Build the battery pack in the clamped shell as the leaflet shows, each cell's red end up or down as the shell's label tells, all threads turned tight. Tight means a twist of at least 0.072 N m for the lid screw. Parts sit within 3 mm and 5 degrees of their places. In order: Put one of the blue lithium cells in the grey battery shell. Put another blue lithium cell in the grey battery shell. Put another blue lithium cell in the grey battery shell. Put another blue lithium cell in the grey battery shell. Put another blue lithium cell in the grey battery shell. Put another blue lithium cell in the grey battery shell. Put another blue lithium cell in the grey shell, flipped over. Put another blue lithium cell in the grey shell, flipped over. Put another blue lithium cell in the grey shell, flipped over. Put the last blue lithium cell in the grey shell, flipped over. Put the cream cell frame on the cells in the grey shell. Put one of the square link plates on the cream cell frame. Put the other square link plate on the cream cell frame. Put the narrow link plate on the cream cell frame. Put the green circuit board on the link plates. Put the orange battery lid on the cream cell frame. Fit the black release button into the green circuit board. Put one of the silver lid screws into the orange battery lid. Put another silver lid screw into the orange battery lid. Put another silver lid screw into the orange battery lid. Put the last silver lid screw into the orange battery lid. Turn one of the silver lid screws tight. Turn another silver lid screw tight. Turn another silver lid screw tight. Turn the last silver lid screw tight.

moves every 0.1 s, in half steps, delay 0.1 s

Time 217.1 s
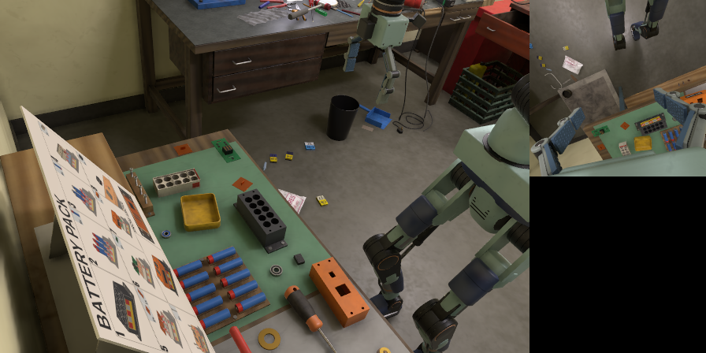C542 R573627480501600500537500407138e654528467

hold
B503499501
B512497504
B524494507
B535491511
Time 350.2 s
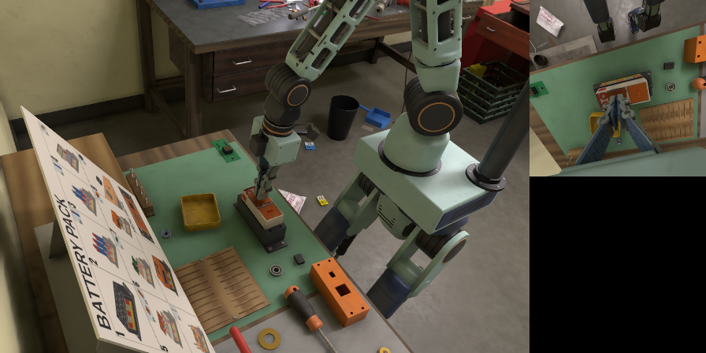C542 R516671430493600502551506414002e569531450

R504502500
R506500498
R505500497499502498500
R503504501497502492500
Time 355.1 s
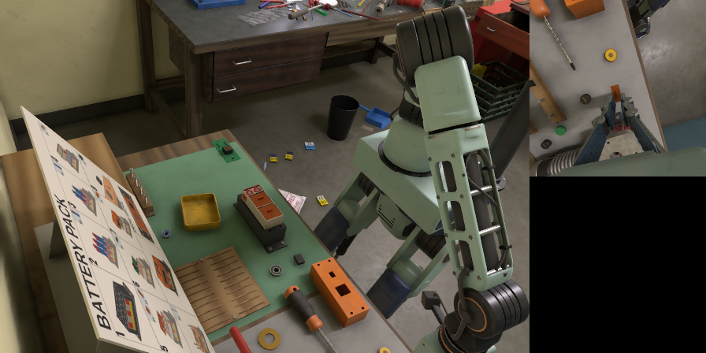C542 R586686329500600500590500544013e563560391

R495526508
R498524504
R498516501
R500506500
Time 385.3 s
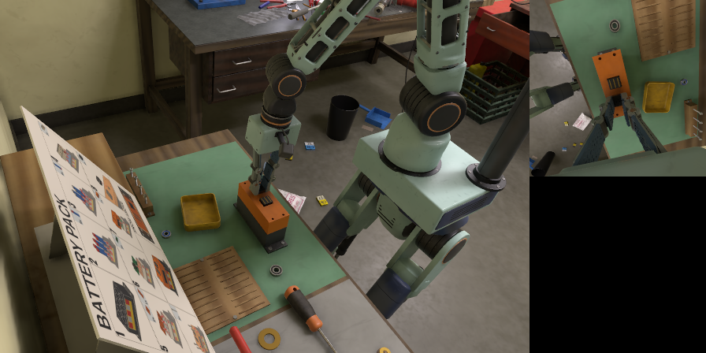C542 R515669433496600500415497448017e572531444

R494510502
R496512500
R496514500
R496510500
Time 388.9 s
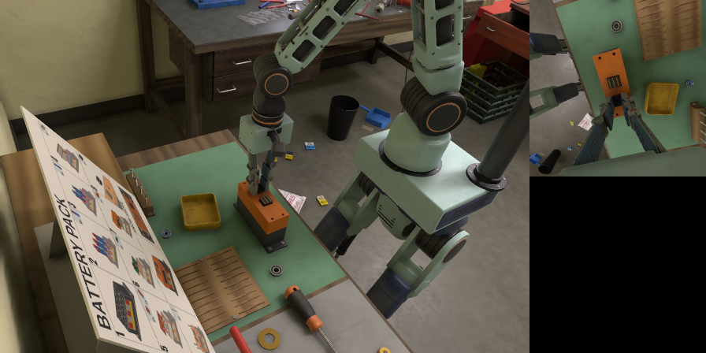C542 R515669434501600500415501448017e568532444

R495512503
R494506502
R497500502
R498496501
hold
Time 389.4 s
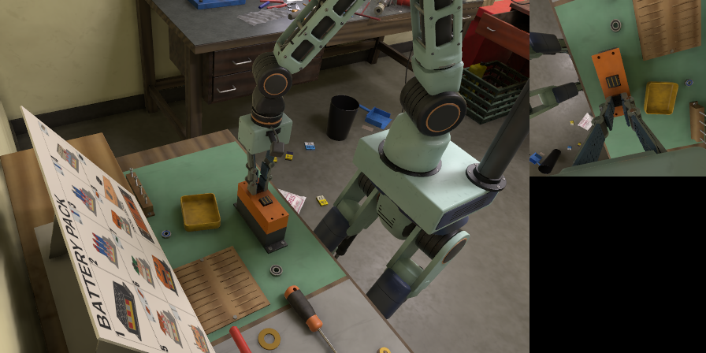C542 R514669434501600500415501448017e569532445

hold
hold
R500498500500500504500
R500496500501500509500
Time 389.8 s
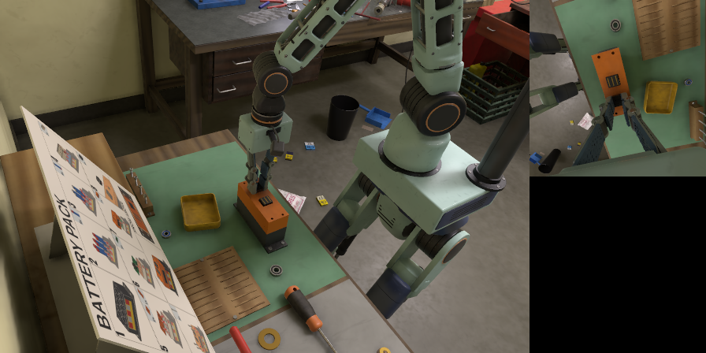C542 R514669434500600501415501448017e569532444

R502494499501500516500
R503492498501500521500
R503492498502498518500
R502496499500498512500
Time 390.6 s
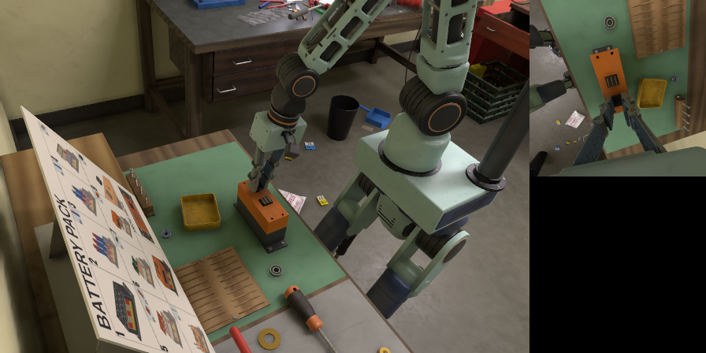C542 R514667434485599502416488447017e578529444

hold
hold
hold
R499502503
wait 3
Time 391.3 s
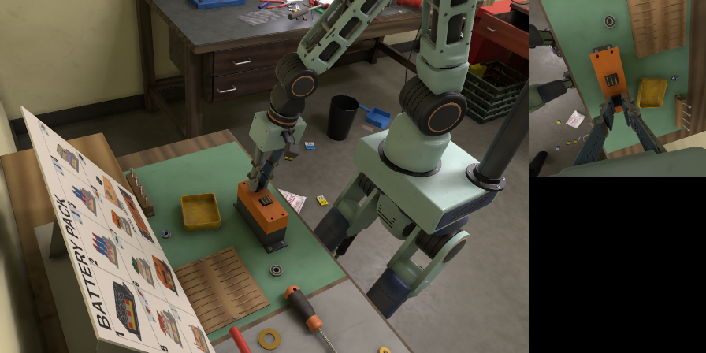C542 R514667434485599502416488447017e577529445

R502502499
R502506499501500502500
R500508500
R500506500
R502502499
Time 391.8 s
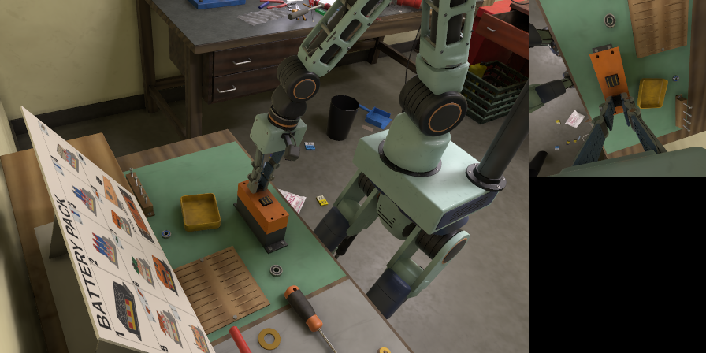C542 R514668434484599502416488447017e577529444

R503500498
R505500497
R506500498501502497500
R502502499499502491500
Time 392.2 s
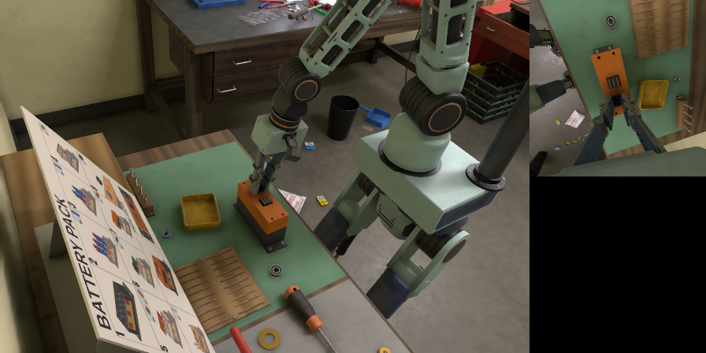C542 R515669434484599502416488448017e577529444

R497504499498502482500
R496506500498500478500
R496506500497500481500
R494508502498500489500
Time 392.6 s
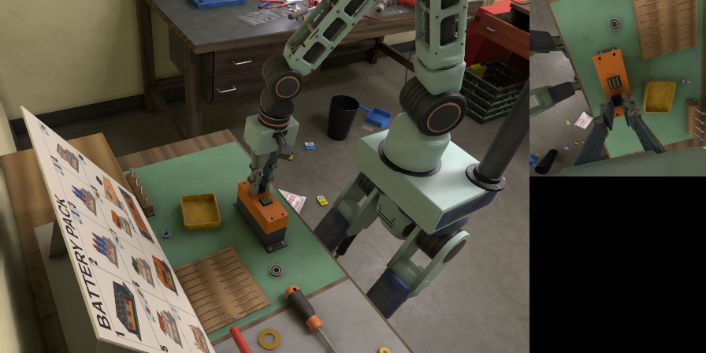C542 R515669433499600501414499448017e570531444

R494510502501500497500
R495512503
R495514503
R495510503
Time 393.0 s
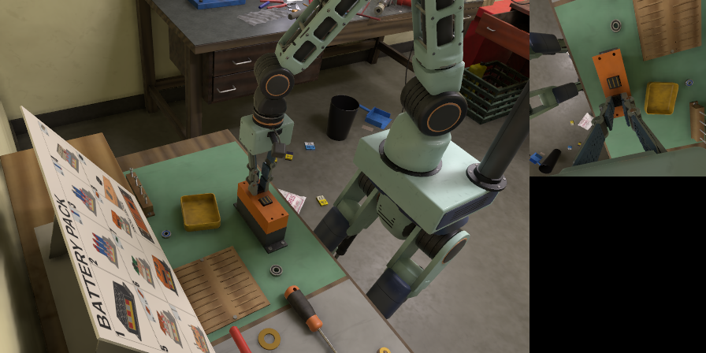C542 R514669433501600501414501448017e568532444

R495504503
R497500502
R498496501
R500494500
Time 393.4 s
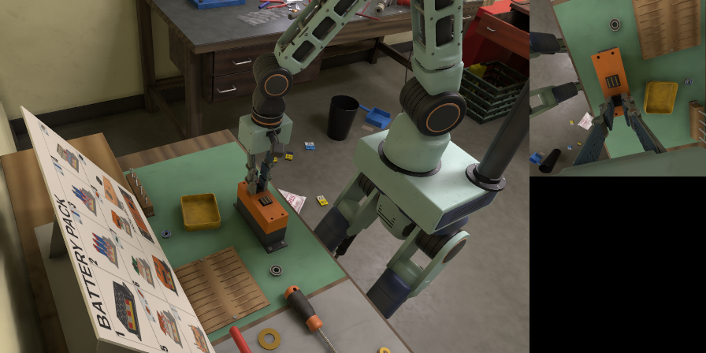C542 R514669434500600501414501448017e569532444

hold
hold
hold
R500500500500500504500
R500498500501500509500
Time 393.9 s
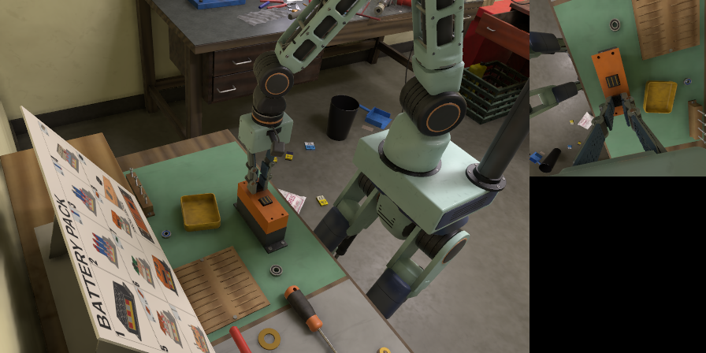C542 R514668434500600501414501448017e569532444

R503494498502500515500
R502492499504500521500
R503494501502500518500
R502496499500498512500
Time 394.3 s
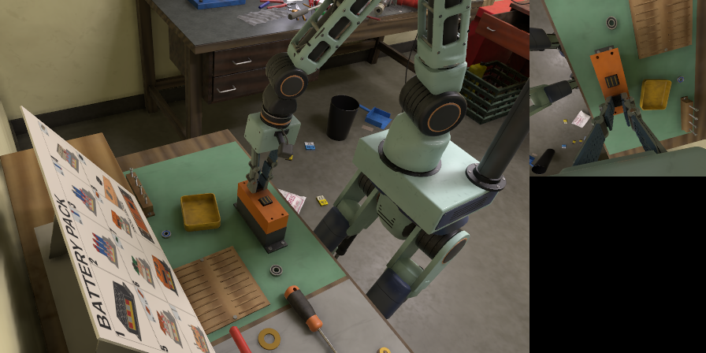C542 R514667434487599503415491448017e576529444

hold
R502498499501500502500
hold
hold
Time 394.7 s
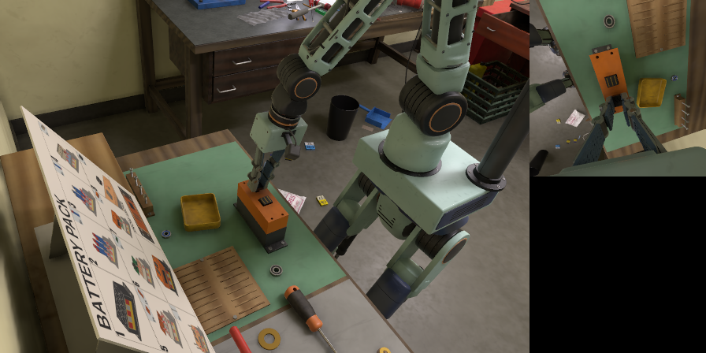C542 R514667434484599503416488448017e578529444

R498506501499500498500
R498510504498500497500
R498510504
R499508503499500498500
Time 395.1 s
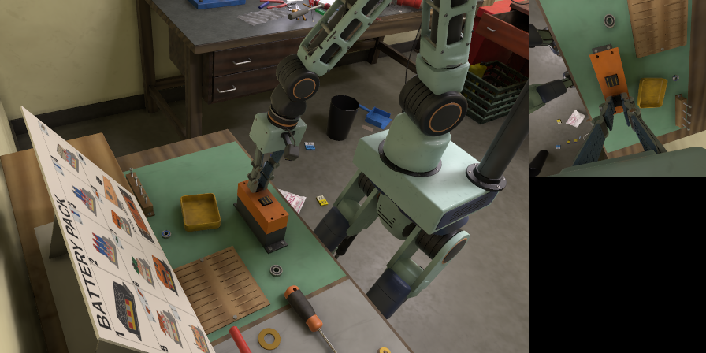C542 R514668434485599502415489448017e576529444

R503506501499500498500
hold
R506502498
R506504498499500498500
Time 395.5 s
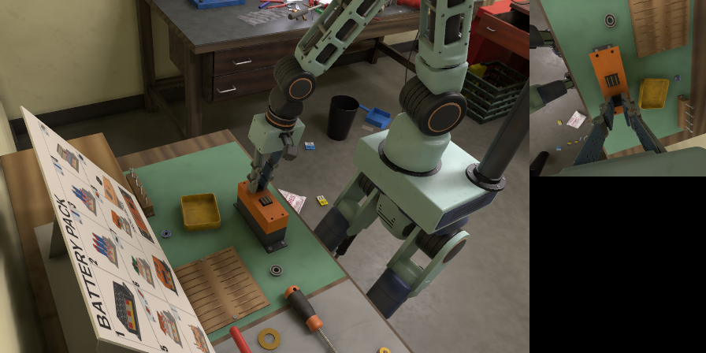C542 R514669434486599502415489448017e576529444

R504504500499500491500
R500506500498502482500
R497508499498502478500
R496508500497500481500
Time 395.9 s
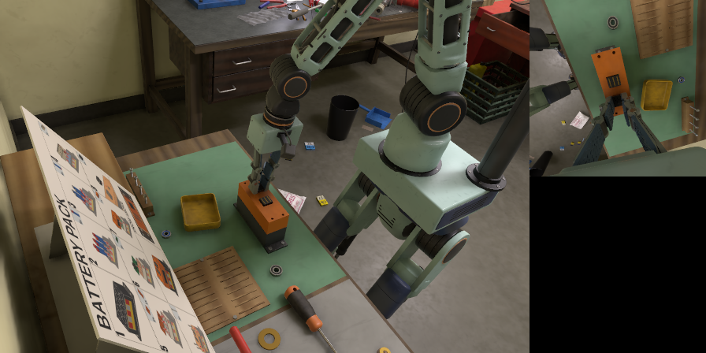C542 R515669434492600501415494448017e573530444

R494510502499500491500
R494514502501500497500
R494516502
R494518502
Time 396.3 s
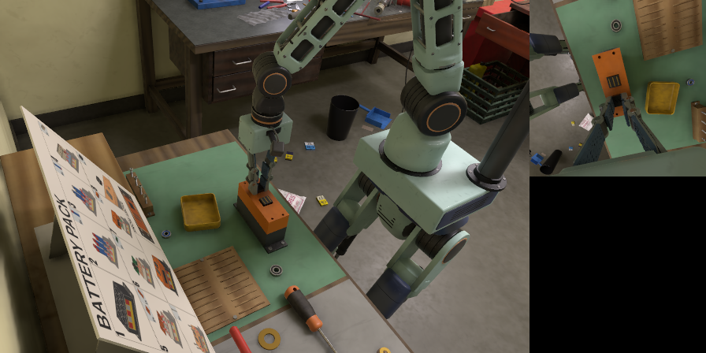C542 R514669434502600500414502449017e567532444

R494514502
R494508502
R494504502
R497498502
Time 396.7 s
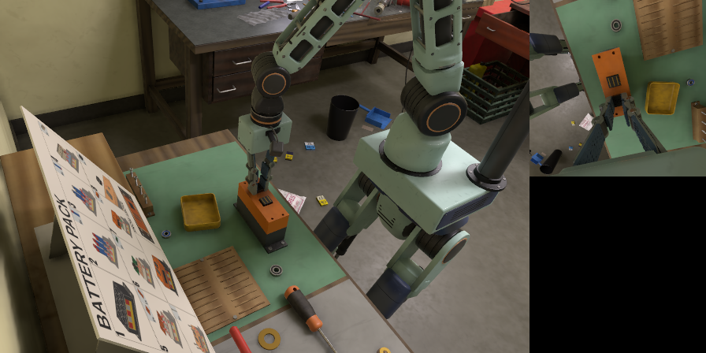C542 R514669434502600500414502449017e567532444

hold
hold
hold
R500498500500500504500
R502496499499500510500
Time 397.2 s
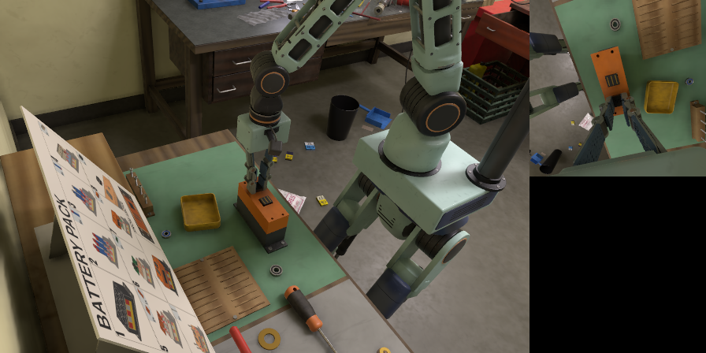C542 R513669434502600500414502449017e568532444

R503494501501500516500
R504494502501500521500
R503494501500500519500
R503494501500500512500
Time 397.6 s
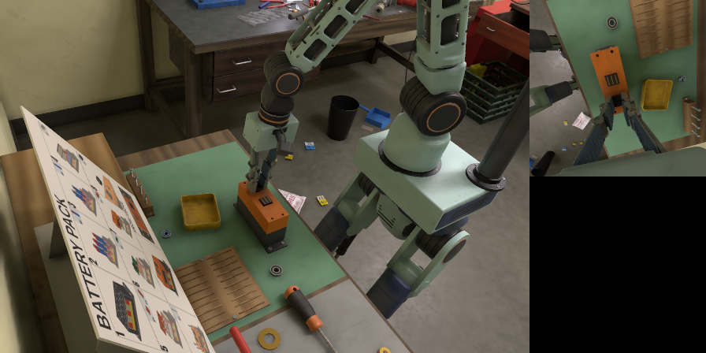C542 R514668435489599500415491449017e576529445

R500498500
hold
hold
hold
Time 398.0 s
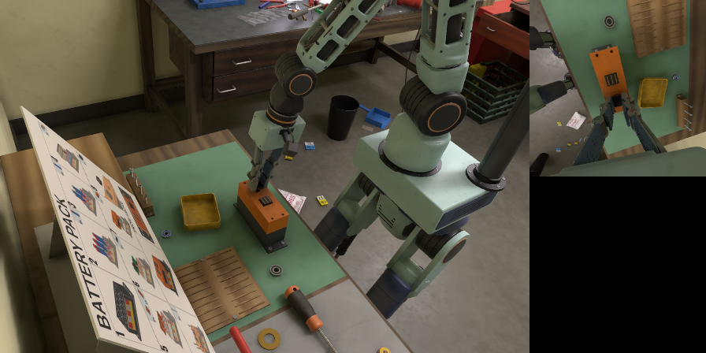C542 R514667434486599500415488449017e577529445

R500504500
R500508500
R500510500
R499508498
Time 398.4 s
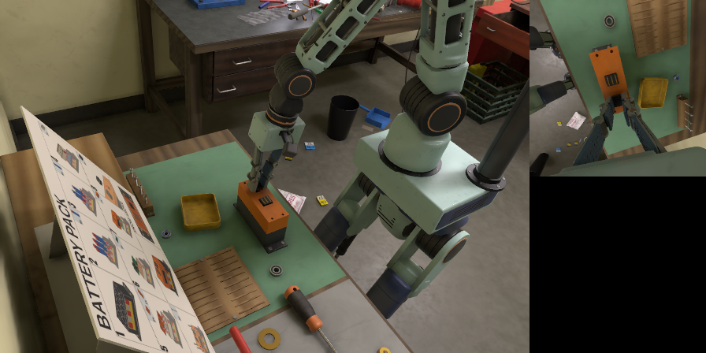C542 R514668434486599500415488448017e575529445

R502506499
R503506498
R508506497
R508506497499500498500
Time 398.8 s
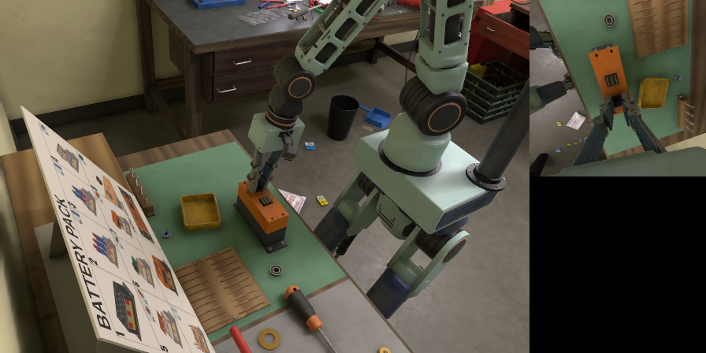C542 R514669434486599500415488448017e575529444

R506508498498500489500
R503510498499502479500
R500510500498502478500
R498512501498500482500
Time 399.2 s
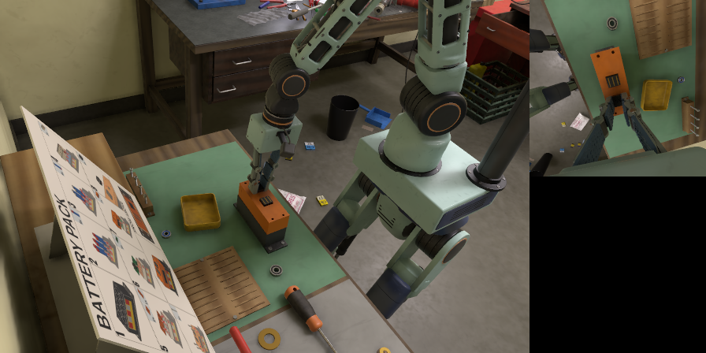C542 R515669434493600500414494449017e572530445

R497512502499500491500
R494516502501500497500
R495518503
R495520503e484508508
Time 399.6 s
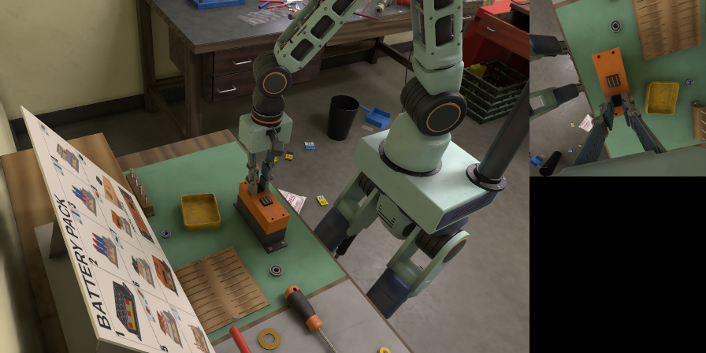C542 R514669434502600499414501449017e567532445

R497516502
R497510502
R497506502
R499502503
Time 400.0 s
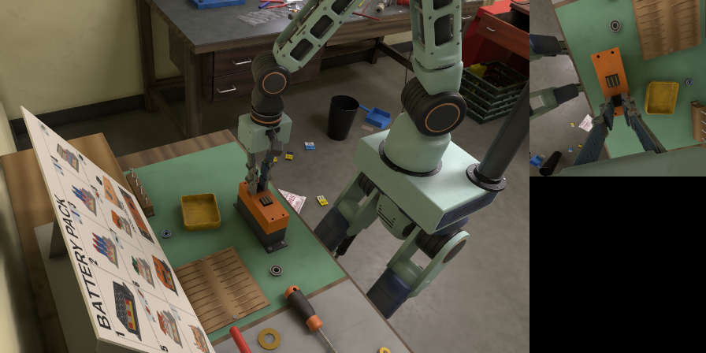C542 R514669434501600499414501449017e568532446

hold
hold
hold
R500500500500500504500
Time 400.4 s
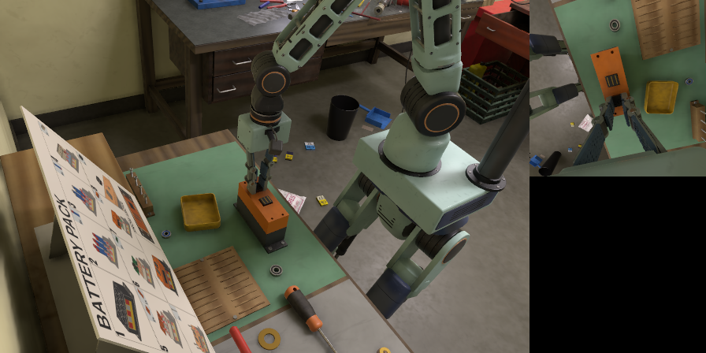C542 R514669434502600499414501449017e568532446

R500498500501500509500
R503494501501500516500
R503492501501500521500
R503492501502500518500
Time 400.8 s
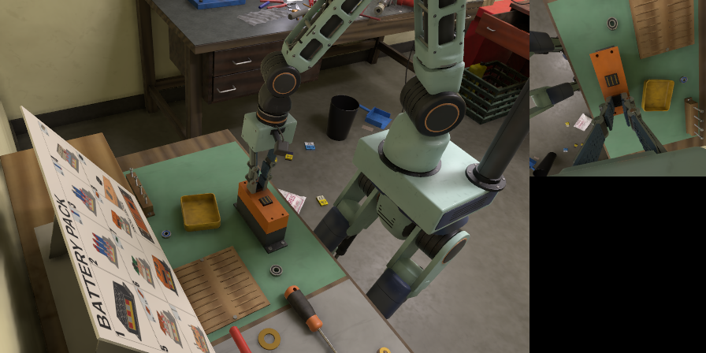C542 R514668435491600500414492449017e574530446

R502496499500500512500
hold
R500498500501500502500
hold
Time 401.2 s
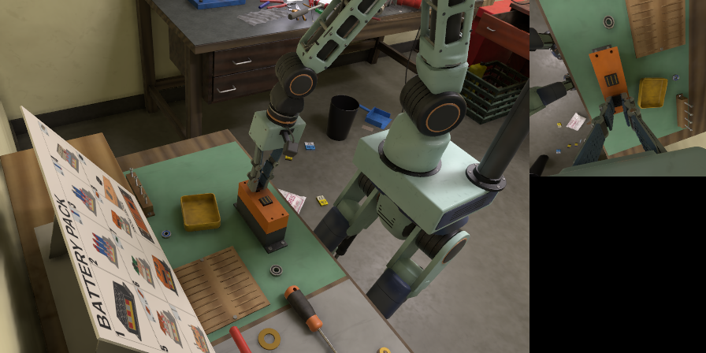C542 R514668434485599500415487449017e577529446

hold
R500504500
R500508500
R498510501
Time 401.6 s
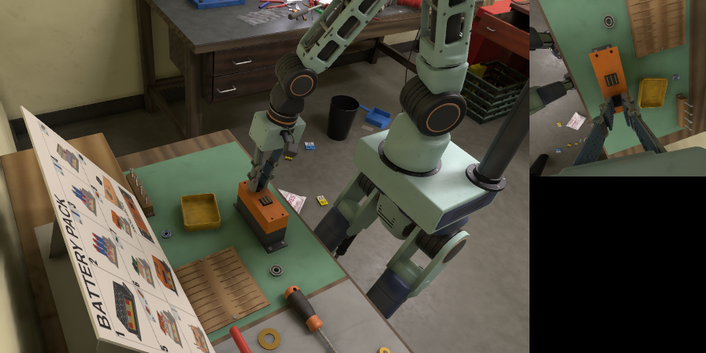C542 R514668434485599500415487449017e576529445

R500508500
hold
R504506500
R506506498
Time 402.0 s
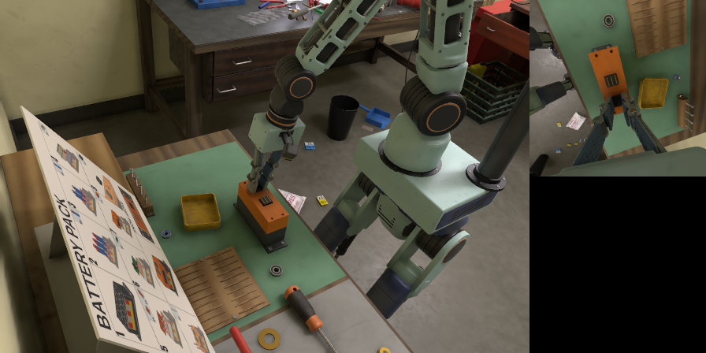C542 R514669434485599500415487449017e576529445

R508506497
R506508498499500491500
R502510499497500481500
R500510500498502478500
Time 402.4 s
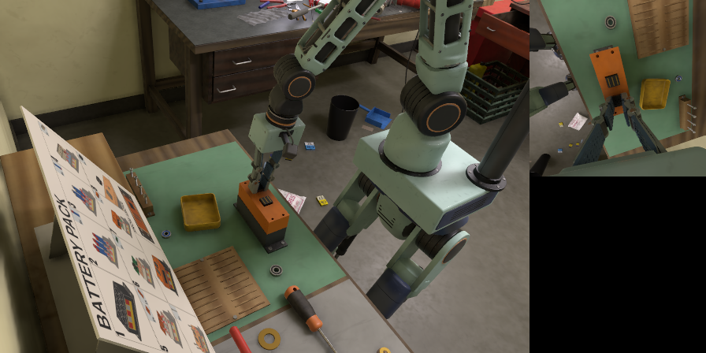C542 R515669434489599500414491449017e575530445

R498512501498502482500
R497514502499500491500
R497516502
R497518502
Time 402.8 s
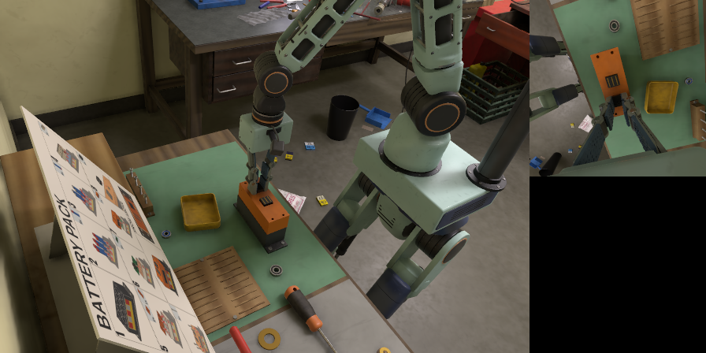C542 R514669434501600499413500450017e568532446

R497520502
R497516502
R497510502
R497506502500500500500
R497502502
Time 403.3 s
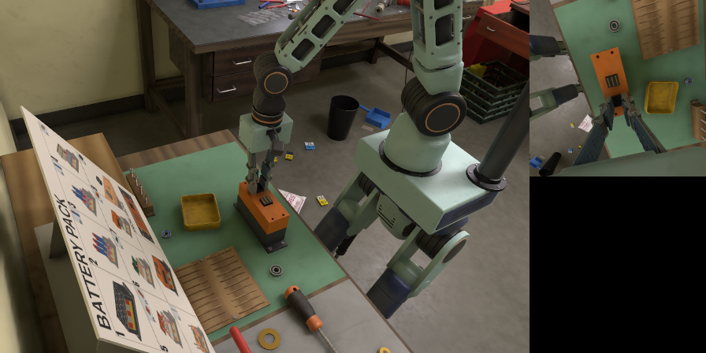C542 R514669434501600499413500450017e568532446

hold
R498500501
hold
hold
R500500500500500504500
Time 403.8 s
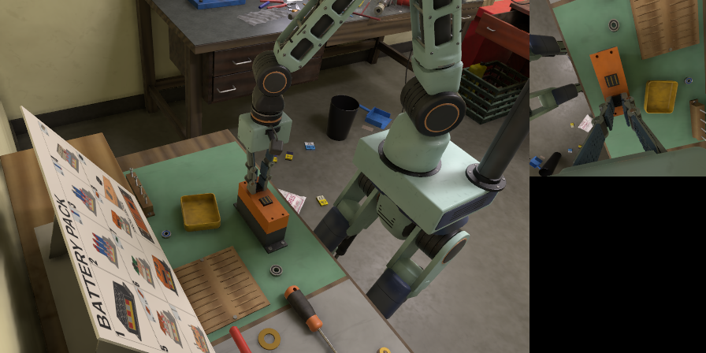C542 R514669434501600499413500450017e568532446

R500498500501500509500
R503494501502498515500
R503492501504498521500
R503494498503500519500
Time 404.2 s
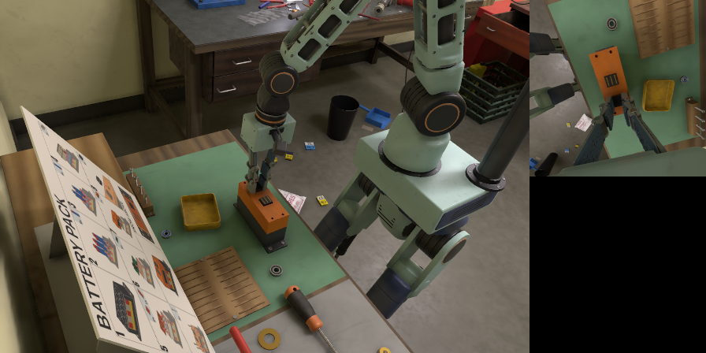C542 R514668435492600500414493449017e574530445

R502496496501500513500
hold
hold
hold
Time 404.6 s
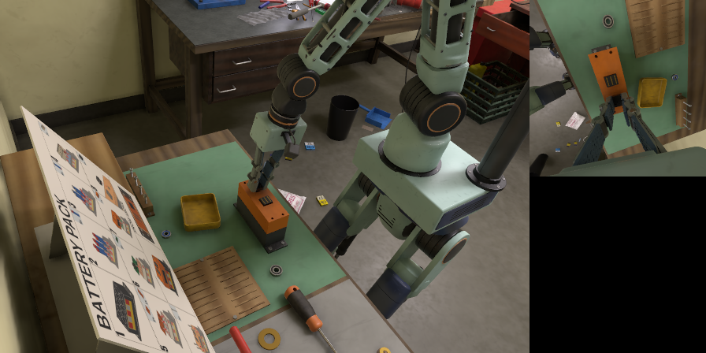C542 R514668434484599501415486449017e577529445

R499504503
R499508503502498499500
R498508501
R500506500
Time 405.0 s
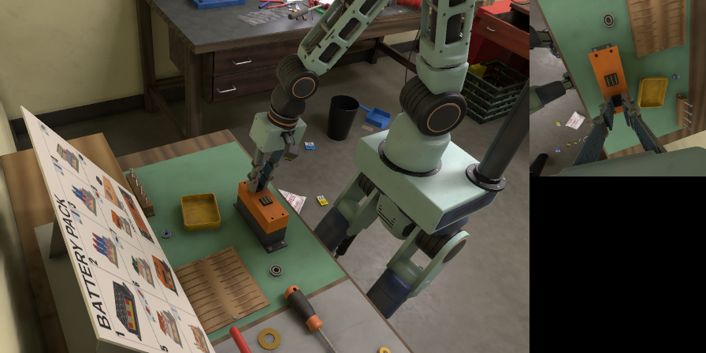C542 R514669435484599501415487448017e576529445

R503506501
R504506500
R508506497
R508506497501500497500
